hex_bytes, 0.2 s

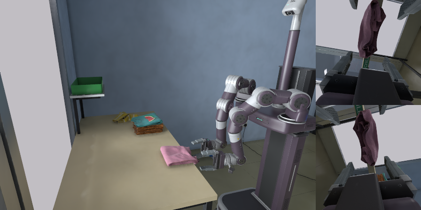R 233 652 1100, -92 1 -40, -1 -100 1, 92. L 265 652 976, -99 0 -12, 0 100 0, 92. Base. Camera 639, 0 30 95, 100 0 0

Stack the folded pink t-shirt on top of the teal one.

8048078027F580D8080568007FD7FC800800800056800800800
